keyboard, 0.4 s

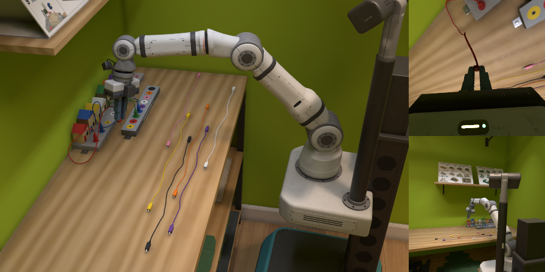R -283 910 1424, -14 96 -23, 62 27 73, 10. Base. Camera 1080, -1 57 82, 100 1 0

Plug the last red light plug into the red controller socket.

> a10 r12 w117 i14 q11 j12 x10
